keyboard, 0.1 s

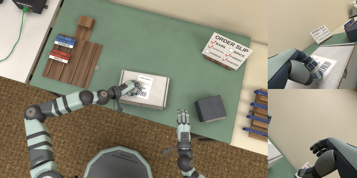R 193 1026 117, 0 58 82, -2 -82 58, 55, tips 12 5 104, 17 73 106, 4 73 105, -11 73 102. L 6 1101 252, 54 84 -5, -60 33 -73, 18, tips 14 -25 104, 17 -55 106, 3 -56 106, -11 -57 102. Base. Camera 1190, -1 97 23, 100 1 0

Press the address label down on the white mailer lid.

L> r1 s1 z2
